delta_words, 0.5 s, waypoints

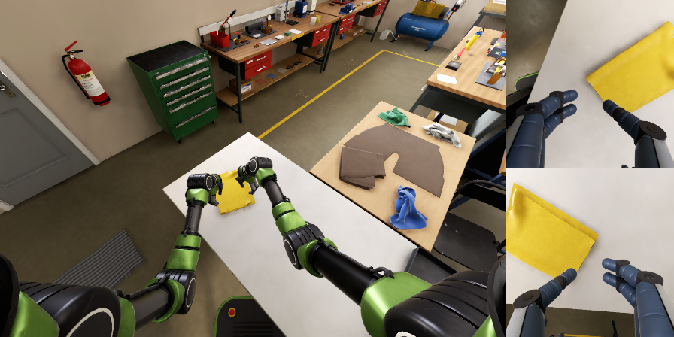R -28 830 527, -1 100 -1, 83 0 -55, 36, tips 0 -27 145, 12 26 147, -12 26 147. L -173 831 474, 0 100 0, 35 0 94, 36, tips 0 27 145, 12 -26 146, -12 -26 147. Base. Head 0 52. Camera 1010, 0 79 62, 100 0 0

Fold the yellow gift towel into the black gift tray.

R down 121 tipaway 1 tipleft 1 open 1t500499501i500500500m500500500 L down 121 tipaway 1 open 1t500500500i500499500m500499500 B500500500 E500500
